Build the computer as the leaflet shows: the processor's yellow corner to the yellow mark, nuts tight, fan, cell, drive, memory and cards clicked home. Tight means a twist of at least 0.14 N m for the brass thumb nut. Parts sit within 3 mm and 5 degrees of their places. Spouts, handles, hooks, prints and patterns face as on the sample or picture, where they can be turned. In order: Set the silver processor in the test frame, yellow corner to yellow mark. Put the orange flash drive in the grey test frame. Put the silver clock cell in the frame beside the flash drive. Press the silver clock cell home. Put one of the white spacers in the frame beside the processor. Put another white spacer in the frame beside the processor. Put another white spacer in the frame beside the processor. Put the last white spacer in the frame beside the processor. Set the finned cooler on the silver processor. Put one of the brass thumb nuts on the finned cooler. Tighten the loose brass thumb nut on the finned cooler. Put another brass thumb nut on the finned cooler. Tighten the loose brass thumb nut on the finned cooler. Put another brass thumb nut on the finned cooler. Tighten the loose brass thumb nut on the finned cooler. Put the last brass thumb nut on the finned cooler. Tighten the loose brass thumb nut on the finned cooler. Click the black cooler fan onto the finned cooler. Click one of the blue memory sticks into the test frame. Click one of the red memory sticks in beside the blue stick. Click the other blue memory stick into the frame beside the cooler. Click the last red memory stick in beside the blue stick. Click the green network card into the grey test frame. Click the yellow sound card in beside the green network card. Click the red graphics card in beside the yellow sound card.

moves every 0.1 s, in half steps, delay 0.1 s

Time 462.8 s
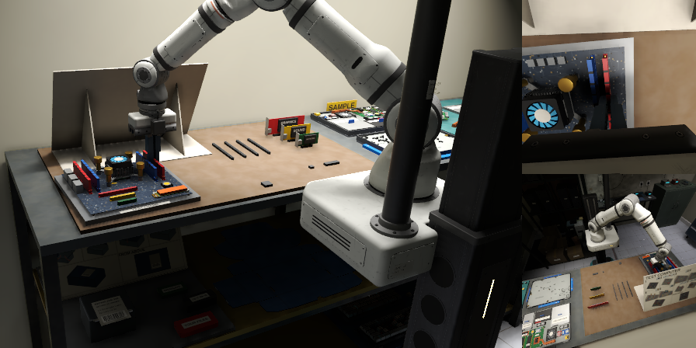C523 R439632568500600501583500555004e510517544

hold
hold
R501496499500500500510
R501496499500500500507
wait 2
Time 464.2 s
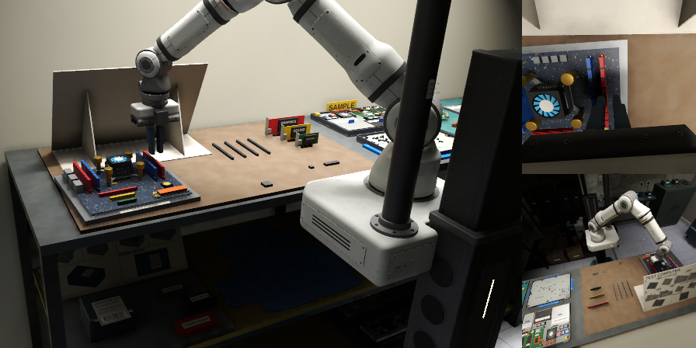C523 R441626570500600501581500558011e513514544

R576496554500470500500
R593498566500462500500
R601498571500458500500
R603498575501458499500
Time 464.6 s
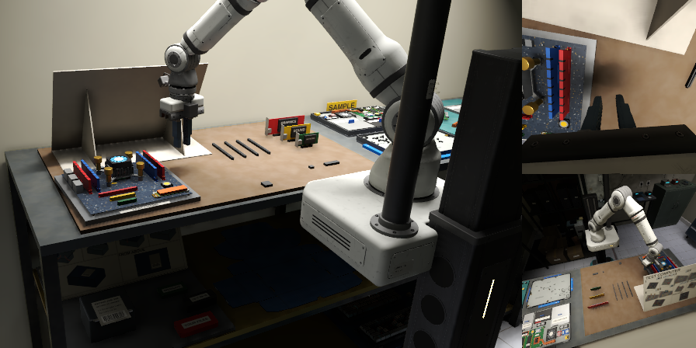C523 R459624582499600500565500576020e522507549

R603498575501458499500
R603496572501458499500
R603496572501458499500
R601496574501458499500
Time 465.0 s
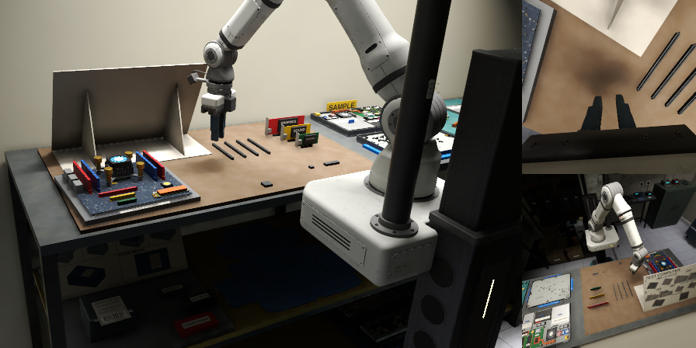C523 R481624598499600501538500592020e534501556

R603498575501458499500
R604498574501458499500
R603496572501458499500
R601496574501458499500
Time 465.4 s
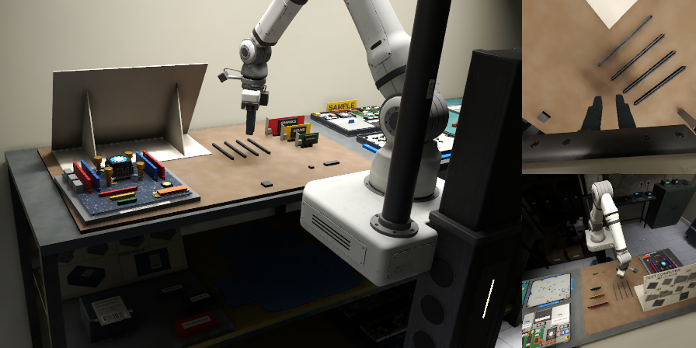C523 R503623614499600501508499600020e545497563

R601498574501458499500
R601498574501458499500
R601496574501458499500
R603498572501458499500
